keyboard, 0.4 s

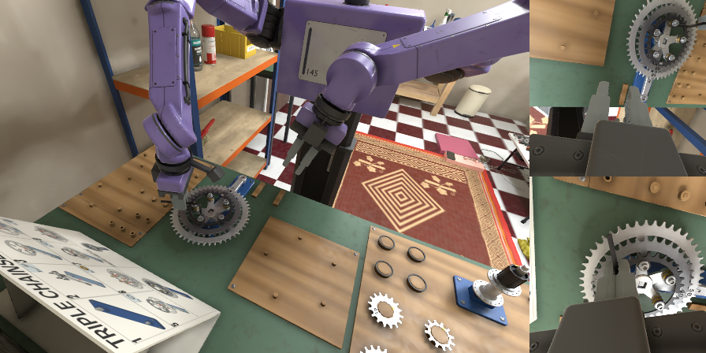R -166 445 400, -8 99 7, 4 -7 100, 4. L 90 322 420, -34 94 -1, -87 -32 38, 22. Base. Camera 546, 5 65 75, 100 -8 0

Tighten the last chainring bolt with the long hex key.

R> d20 r1 s3 q45 x4
